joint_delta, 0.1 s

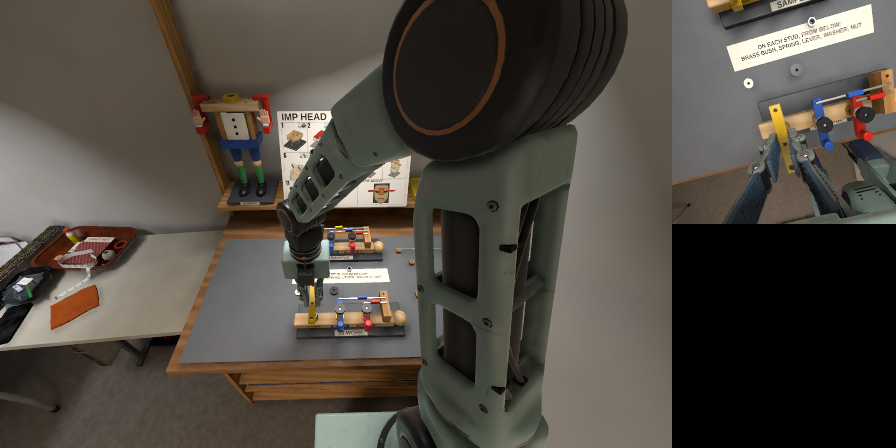R joints -13 18 19 127 -10 37 39, 349 186 1010, -1 0 -100, 1 -100 0, 15. Torso joints 446. Base. Camera 3 133 1588, 73 -2 -68, -2 -100 0

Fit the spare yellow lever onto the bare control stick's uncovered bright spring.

R499503499501498496501485 B500500500
